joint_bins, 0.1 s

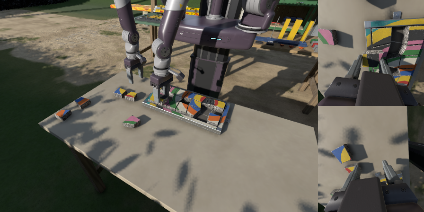R joints 23 35 43 109 -6 -7 81, 295 -287 880, 0 1 -100, -99 15 0, 67. L joints -39 52 23 84 0 20 -64, 383 -72 888, 0 0 -100, -97 23 0, 51. Torso joints 827. Base. Camera 890 214 1322, -66 -39 -64, -50 86 -1

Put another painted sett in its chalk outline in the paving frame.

142 147 99 131 121 135 121 181 122 125 130 131 131 124 93 104 128 128 128 128
